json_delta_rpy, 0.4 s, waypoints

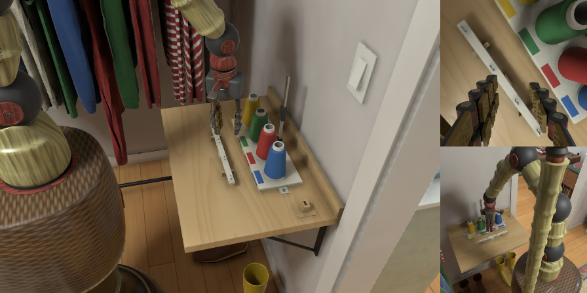R 545 47 116, 7 2 -100, 76 -65 4, 42. Base. Camera 221 -722 786, 27 69 -67, 93 -37 0

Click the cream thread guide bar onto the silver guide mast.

{"arm": {"position": {"x": -18.0, "y": 3.7, "z": -27.4}, "rotation": {"roll": -1.4, "pitch": 3.0, "yaw": 25.5}}, "base": {"forward": 0.2, "left": 0.0, "turn_left": 0.0}}
